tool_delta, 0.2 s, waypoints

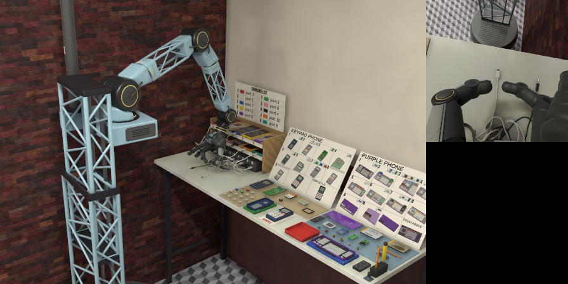R -13 990 2393, -35 89 -30, -70 -4 71, 18, tips 0 -21 157, 30 125 157, 0 19 160, -30 125 157. Camera 1063, 0 34 94, 100 -1 0

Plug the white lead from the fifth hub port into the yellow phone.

R490501530494518492501t500500500i500500500m500500500r500499501
